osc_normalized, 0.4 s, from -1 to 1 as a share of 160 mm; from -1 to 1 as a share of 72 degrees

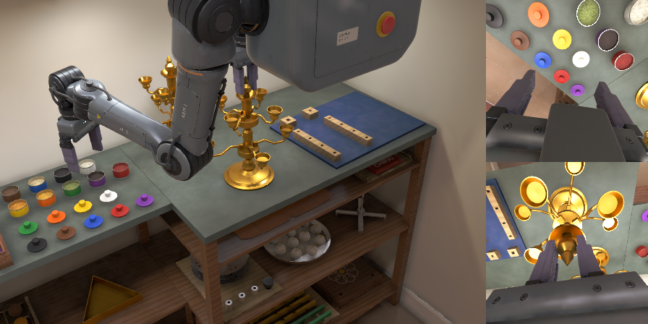R 329 -23 291, 0 -1 -100, -4 100 -1, 31. L 460 400 170, 0 0 -100, 57 -82 0, 94. Base. Camera -722 682 898, 70 -45 -56, -56 -82 -3

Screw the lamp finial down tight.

[0.001, 0.003, 0.001, 0.000, 0.000, 0.004, 0.57, 0.000, 0.000, 0.000, 0.000, 0.000, 0.000, -1.00, 0.000, 0.000, 0.000]
